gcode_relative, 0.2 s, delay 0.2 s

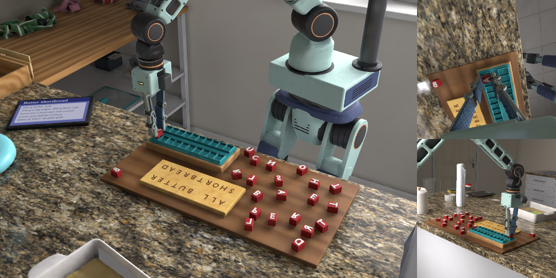R 531 -153 78, 0 0 -100, -98 -22 0, 23. Base. Camera 1244 753 785, -59 -59 -55, -70 72 -2

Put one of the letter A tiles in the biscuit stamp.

G91 G1 X0.4 Y0.4 Z-2.6 A0.0 B0.0 C0.0 S17.8
